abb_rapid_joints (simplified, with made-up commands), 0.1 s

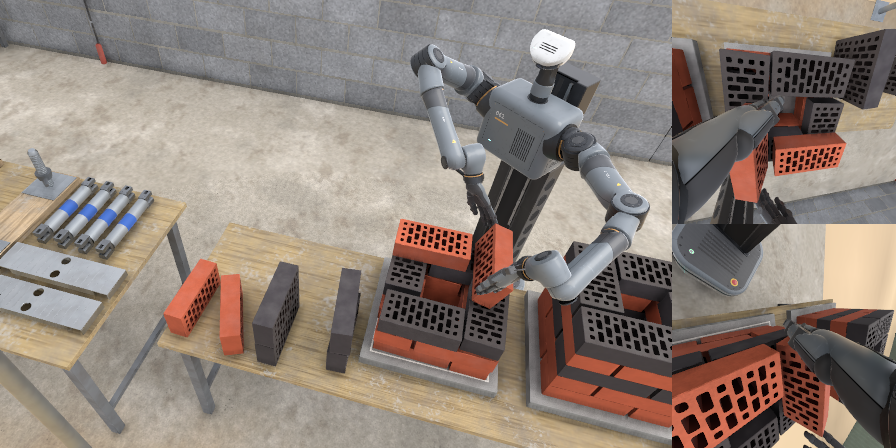R joints 118 40 -113 108 -58 27 83, 438 114 358, 66 25 -70, -72 47 -51, 28, tips 58 103 74, 33 143 96, 6 152 102, -22 145 96. L joints 66 77 -72 62 -42 90 -105, 588 291 435, -15 -96 -22, -8 -21 97, 28, tips 58 -103 74, 33 -143 96, 6 -153 102, -23 -152 86. Torso joints 635. Base. Camera 1475 695 1455, -44 -53 -72, -80 60 5
T_ROB_R: MoveAbsJ [118.5,40.5,-112.6,107.8,-57.5,27.0,83.4], v10, fine, tool0;
T_ROB_R: g_MoveTo 28.1;
T_ROB_R: Set_thumb [58.1,103.0,73.6];
T_ROB_R: Set_index [33.3,142.7,96.3];
T_ROB_R: Set_middle [5.6,152.3,101.9];
T_ROB_R: Set_ring [-21.9,144.7,96.4];
T_ROB_L: MoveAbsJ [66.1,77.4,-71.5,62.0,-42.2,89.5,-105.4], v10, fine, tool0;
T_ROB_L: g_MoveTo 28.3;
T_ROB_L: Set_thumb [58.0,-103.0,73.9];
T_ROB_L: Set_index [33.3,-142.5,96.3];
T_ROB_L: Set_middle [5.6,-153.0,101.8];
T_ROB_L: Set_ring [-22.8,-152.1,85.8];
Set_torso [634.8];
Set_base [0.0,0.0,0.0];

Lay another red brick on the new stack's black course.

T_ROB_R: MoveAbsJ [121.0,39.3,-115.2,107.1,-58.1,22.2,91.3], v150, fine, tool0;
T_ROB_R: g_MoveTo 28.2;
T_ROB_R: Set_thumb [58.2,102.9,73.6];
T_ROB_R: Set_index [33.1,143.0,96.1];
T_ROB_R: Set_middle [5.6,152.0,102.4];
T_ROB_R: Set_ring [-19.0,119.4,116.5];
T_ROB_L: MoveAbsJ [64.4,77.5,-71.5,63.4,-38.8,90.1,-100.6], v80, fine, tool0;
T_ROB_L: g_MoveTo 27.7;
T_ROB_L: Set_thumb [58.0,-102.9,74.0];
T_ROB_L: Set_index [33.3,-141.8,97.1];
T_ROB_L: Set_middle [5.6,-152.4,102.1];
T_ROB_L: Set_ring [-18.8,-119.2,116.6];
